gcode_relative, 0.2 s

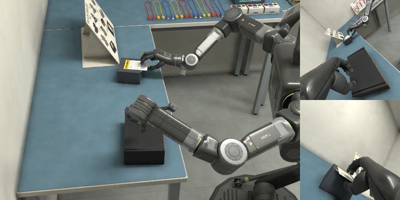R 646 -287 80, 82 1 -58, 58 1 82, 28, tips 15 26 124, 24 68 125, 6 68 125, -10 40 66, -21 39 60. L 587 244 177, 2 -6 -100, -31 95 -6, 24, tips 15 -27 124, 24 -67 125, 6 -67 125, -10 -40 66, -22 -39 60. Base. Camera 436 1275 1175, 9 -76 -64, -99 -13 1

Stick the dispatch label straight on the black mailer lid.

T1 G91 G1 X0.0 Y0.0 Z0.0 A0.0 B0.0 C0.0 S17.9
T1 M100 (thumb) -0.1 5.3 -0.1
T1 M100 (index) 0.0 -4.8 -0.3
T1 M100 (middle) 0.0 -5.0 -0.3
T2 G91 G1 X0.0 Y0.0 Z0.0 A0.0 B0.0 C0.0 S24.6
